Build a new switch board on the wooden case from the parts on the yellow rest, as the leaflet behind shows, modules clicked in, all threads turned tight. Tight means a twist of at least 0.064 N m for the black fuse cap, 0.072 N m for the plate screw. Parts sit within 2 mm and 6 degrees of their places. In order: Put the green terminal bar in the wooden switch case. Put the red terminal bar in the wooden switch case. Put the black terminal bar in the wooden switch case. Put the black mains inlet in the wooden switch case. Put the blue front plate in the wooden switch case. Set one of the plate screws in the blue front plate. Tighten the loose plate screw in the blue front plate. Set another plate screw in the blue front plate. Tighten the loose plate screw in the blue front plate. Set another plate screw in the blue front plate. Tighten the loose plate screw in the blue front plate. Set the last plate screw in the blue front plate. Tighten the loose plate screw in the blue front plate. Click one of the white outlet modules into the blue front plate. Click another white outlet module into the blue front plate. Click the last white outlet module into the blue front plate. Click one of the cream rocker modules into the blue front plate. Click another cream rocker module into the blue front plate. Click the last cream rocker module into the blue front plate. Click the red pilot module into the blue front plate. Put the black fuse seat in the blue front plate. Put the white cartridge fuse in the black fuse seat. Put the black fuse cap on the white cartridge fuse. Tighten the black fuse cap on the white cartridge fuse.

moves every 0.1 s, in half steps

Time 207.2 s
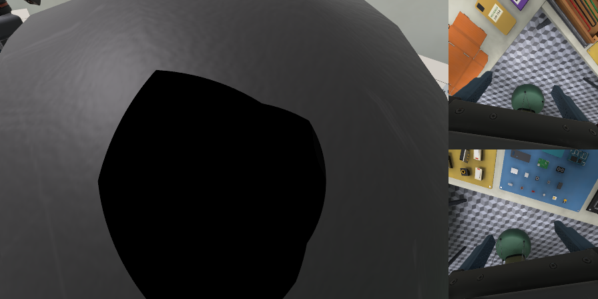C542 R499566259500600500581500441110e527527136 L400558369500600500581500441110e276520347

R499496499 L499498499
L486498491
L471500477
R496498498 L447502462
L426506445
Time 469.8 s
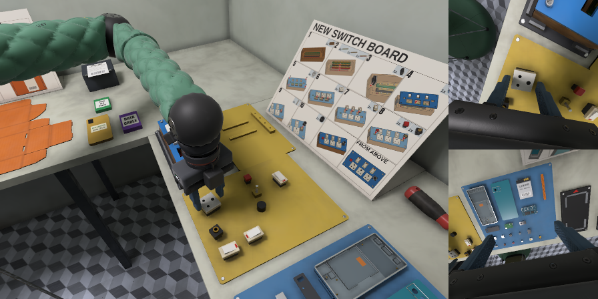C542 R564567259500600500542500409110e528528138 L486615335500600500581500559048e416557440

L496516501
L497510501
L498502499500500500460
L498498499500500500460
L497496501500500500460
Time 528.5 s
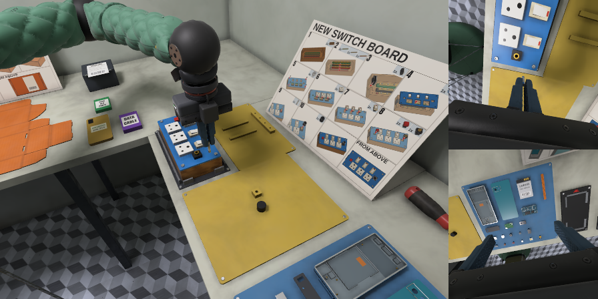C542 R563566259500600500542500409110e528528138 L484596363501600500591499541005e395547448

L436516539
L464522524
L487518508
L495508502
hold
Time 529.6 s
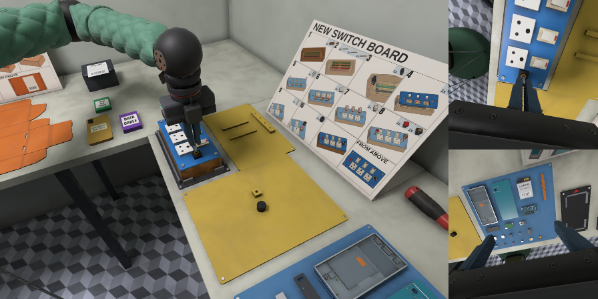C542 R563567259500600500542500409110e528528139 L477600367500600500591500541005e383548451

hold
L498496499
hold
L498498499
L497502501
L499506502
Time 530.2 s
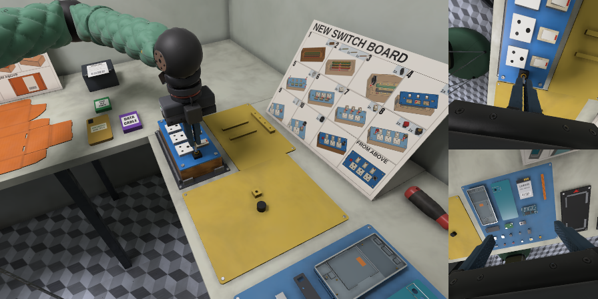C542 R563567259500600500542500409110e528528138 L477600367500600500591500541005e384548451

L499508502
L498508499
L498508499
L498508499
L498508499
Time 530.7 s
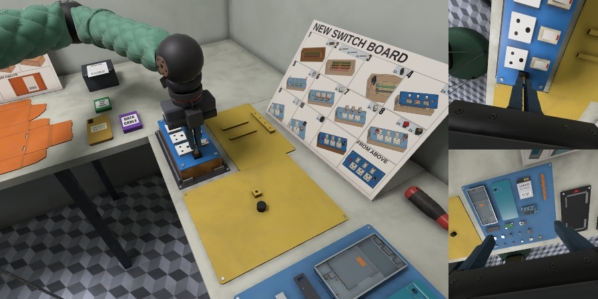C542 R563567259500600500542500409110e528528138 L477603367500600500591500541005e383549451

L498510499
L498510499
L498508499
L498508499
L497508501
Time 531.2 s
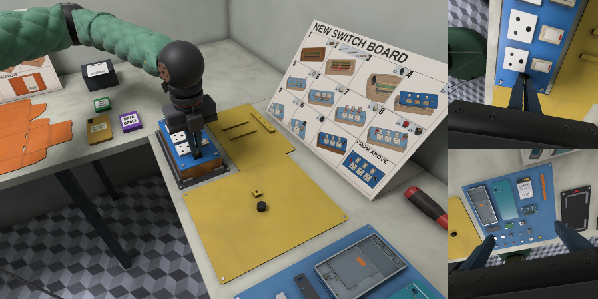C542 R563567259500600500542500409110e528528138 L477605367500600500591500541005e383551451

L497508501
L498506499
hold
L498498499
hold
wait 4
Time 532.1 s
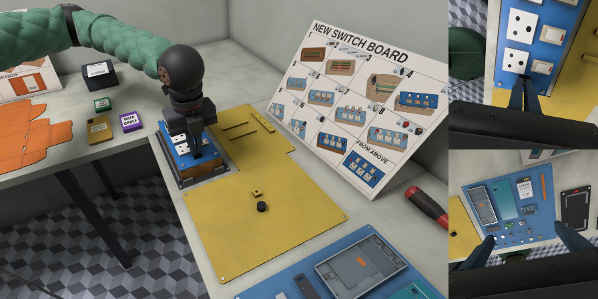C542 R563567259500600500542500409110e528528138 L477607367500600500591500541005e383551451

L498498499500500500510
L498498499500500500509
hold
hold
L498496499
L501482498500496500500
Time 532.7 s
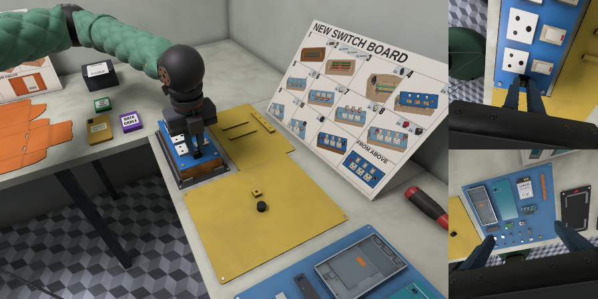C542 R563567259500600500542500409110e528528138 L477607367500600500591500541014e383551451

L504466495500492500500
L520462479500474500500
L538470462500452500515
L559482446500430500500
L568490437500416500500
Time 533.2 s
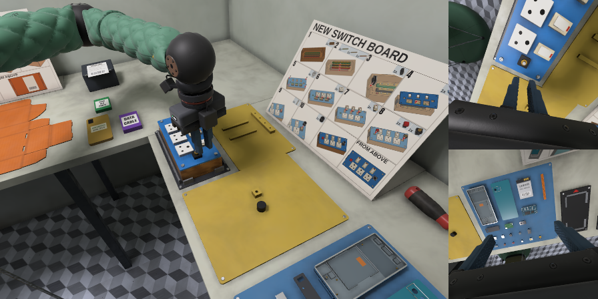C542 R563566259500600500542500409110e528528138 L483600362500600500578500563017e395552448

L572494434501412498500e608518463
L572496432501410498500e608518457
L572498432501410498500e602520455
L572502434498410499500
L565516440498416499500
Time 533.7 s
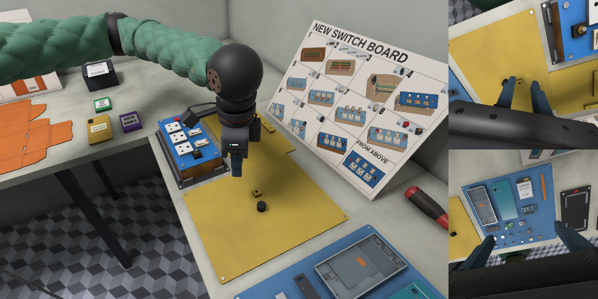C542 R564567259500600500542500409110e528528138 L504600343500600500502500600029e421556437

L559530446501426498500
L541548461501446498500
L527558476501464498500
L512558489500480500500
L503548497
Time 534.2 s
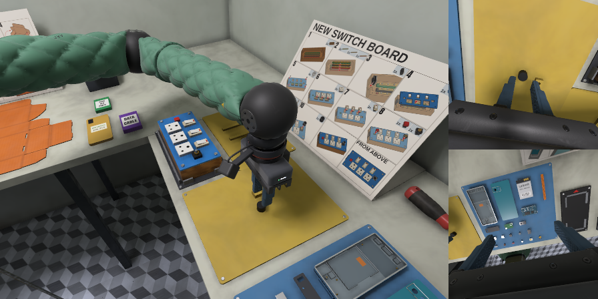C542 R564567259500600500542500409110e528527139 L515613334499600500459500591029e433565428

L498530499
hold
hold
hold
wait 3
L497498503
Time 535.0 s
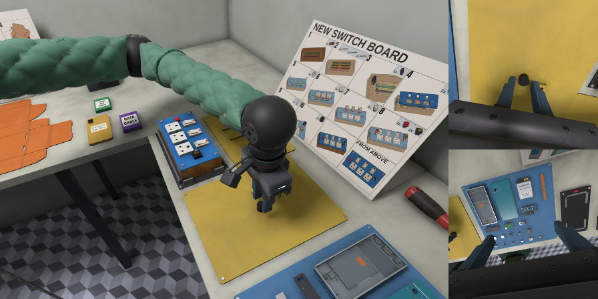C542 R564567259500600500542500409110e528527138 L515617333500600500458500591029e432568428

hold
hold
hold
L496500501
L496504501
L498510499
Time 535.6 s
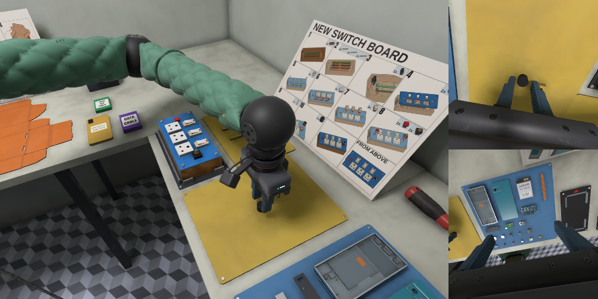C542 R563567259500600500542500409110e528527138 L515617334500600500458500591029e432568428

L498514499
L497510501
L497504501501500498471
hold
hold
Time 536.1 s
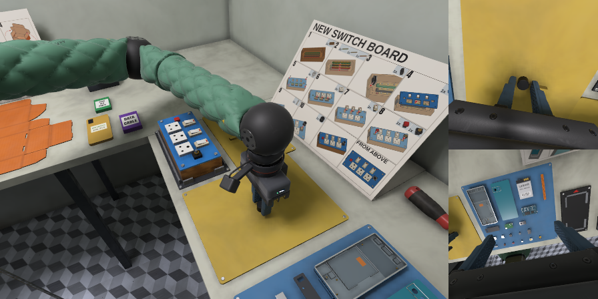C542 R563567259500600500542500409110e528527138 L515620334500600501458500591020e431569428

hold
L497494501
L497476501
L495456502498498499500
L489434507498492499500e501470509
